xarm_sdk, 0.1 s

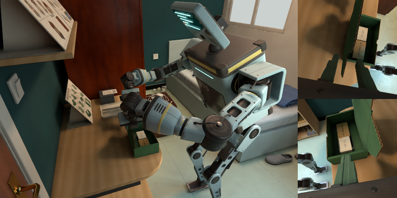R 516 -175 908, 3 75 -66, 100 -4 0, 0. L 587 97 980, -4 -49 -87, -100 3 3, 36. Base. Camera 709 795 1517, -25 -84 -49, -95 31 -3
right.set_servo_cartesian([515.6, -175.2, 907.9, -179.7, -49.0, 87.5])
right.set_gripper_position(0)
left.set_servo_cartesian([586.6, 97.1, 980.4, 178.0, -29.6, -90.9])
left.set_gripper_position(276)
base.move(0.0, 0.0, 0.0)

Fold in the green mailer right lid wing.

right.set_servo_cartesian([536.7, -202.0, 910.4, -178.2, -58.1, 86.2])
left.set_servo_cartesian([583.3, 78.4, 949.4, 178.0, -29.7, -90.8])
base.move(-0.1, 0.0, 0.0)
